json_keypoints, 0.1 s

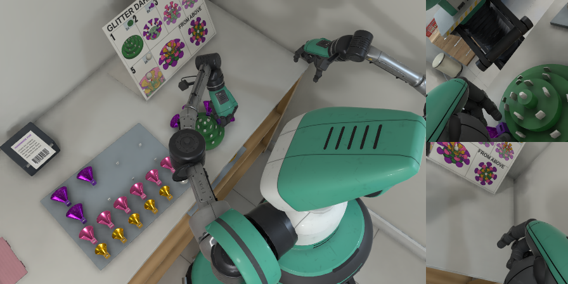R 388 -332 1032, -1 -1 -100, 100 -1 -1, 52, tips 15 1 125, 15 92 126, 6 43 74, -10 40 66, -22 39 59. L 471 -74 837, -1 -4 -100, 100 -7 0, 9, tips 15 -30 124, 15 -65 125, 6 -43 72, -10 -40 65, -21 -39 58. Camera 27 384 1938, 31 -32 -89, -59 -80 8
{"right": {"points": [389.3, -330.7, 1152.0, 352.2, -331.3, 1032.4, 423.8, -331.8, 1031.7], "thumb": [14.6, 1.2, 124.8], "index": [15.0, 92.2, 125.9], "middle": [6.2, 43.5, 74.5], "ring": [-9.8, 40.2, 65.9], "little": [-21.5, 39.3, 59.5]}, "left": {"points": [471.4, -69.2, 957.0, 484.9, -75.1, 837.0, 456.1, -73.1, 837.1], "thumb": [15.3, -30.4, 123.9], "index": [15.4, -65.4, 124.5], "middle": [6.0, -43.2, 72.4], "ring": [-10.2, -40.1, 64.9], "little": [-21.2, -39.4, 58.3]}}

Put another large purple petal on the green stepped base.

{"right": {"points": [388.8, -330.5, 1152.4, 351.8, -331.1, 1032.7, 423.4, -331.6, 1032.0], "thumb": [15.3, 1.0, 124.1], "index": [14.9, 92.3, 125.9], "middle": [6.3, 43.5, 74.6], "ring": [-9.9, 40.3, 66.4], "little": [-21.2, 39.1, 59.9]}, "left": {"points": [470.7, -68.8, 984.3, 479.7, -74.4, 864.4, 459.7, -73.1, 864.5], "thumb": [15.4, -33.4, 122.9], "index": [16.0, -61.1, 124.0], "middle": [6.3, -43.2, 72.2], "ring": [-10.2, -40.2, 64.2], "little": [-21.0, -39.5, 57.9]}}
